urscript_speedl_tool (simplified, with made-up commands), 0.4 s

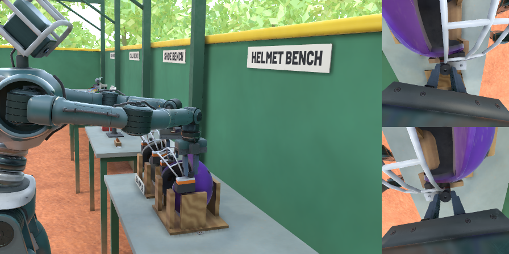R 13 407 1338, 3 100 2, 92 -3 39, 27. L -63 402 1553, 2 100 3, -100 2 -1, 25. Base. Camera 640, 1 18 98, 100 -3 0

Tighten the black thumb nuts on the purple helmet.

right: speedl(in_tool([0.000, 0.000, 0.000, -0.01, 0.00, 0.39]), a=5)
right: rq_move(217)
left: speedl(in_tool([0.000, 0.000, 0.000, 0.00, 0.00, 0.00]), a=5)
left: rq_move(216)
set_base([0.000, 0.000, 0.000])
